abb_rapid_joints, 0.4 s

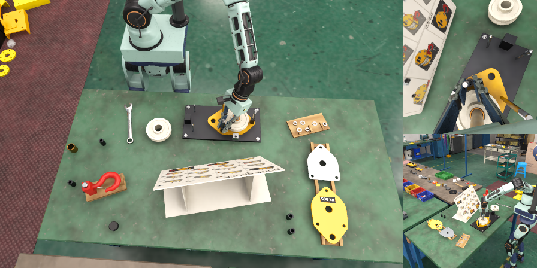R joints -90 56 -46 99 22 45 90, 373 353 62, 24 -28 -93, -76 -65 0, 19. Torso joints 433. Base. Camera 919 313 1096, -44 -4 -90, -6 100 -2
MoveAbsJ [-90.0,56.3,-45.6,98.8,22.5,44.5,90.5], vmax, fine, tool0;
g_MoveTo 19.1;
Set_torso [432.6];
Set_base [0.0,0.0,0.0];

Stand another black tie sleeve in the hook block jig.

MoveAbsJ [-90.0,56.3,-45.5,98.9,22.5,44.4,90.5], vmax, fine, tool0;
g_MoveTo 29.3;
